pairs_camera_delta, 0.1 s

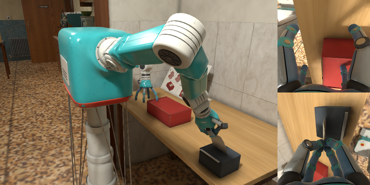R 289 157 851, 48 69 54, -86 25 44, 0, tips 0 -5 122, 6 0 123, 0 6 123, -6 0 123. L 50 42 1426, 2 99 16, 26 -16 95, 123, tips 0 68 123, 69 0 123, 0 -68 123, -69 0 123. Base. Camera 607, -1 -94 -34

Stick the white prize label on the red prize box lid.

R: position x=+8 y=-39 z=+6 rotation rx=-0.2 ry=-0.5 rz=+0.0 thumb thumb_x=+0 thumb_y=+23 thumb_z=-17 index index_x=-34 index_y=+0 index_z=-30 middle middle_x=+0 middle_y=-33 middle_z=-29 ring ring_x=+31 ring_y=+0 ring_z=-28 | L: position x=+0 y=+1 z=+0 rotation rx=+0.1 ry=-0.1 rz=+0.3 grip=+1 thumb thumb_x=+0 thumb_y=+1 thumb_z=+0 index index_x=+0 index_y=+0 index_z=+0 middle middle_x=+0 middle_y=+0 middle_z=+0 ring ring_x=+0 ring_y=+0 ring_z=+0 | base forward=+0 left=+0 turn_left=+0.0
